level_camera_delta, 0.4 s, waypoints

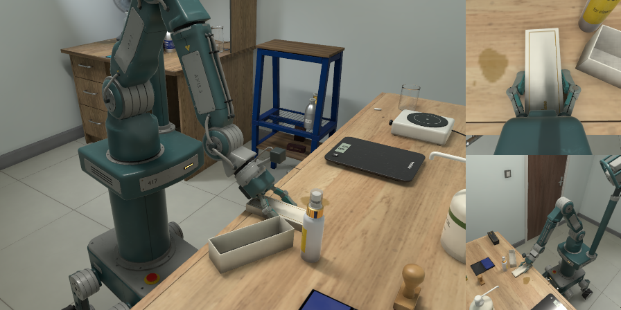R 106 485 682, 65 62 -44, -56 0 -83, 52. Camera 1355, 0 45 89, 100 1 0

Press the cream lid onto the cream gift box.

R501485500500499500496
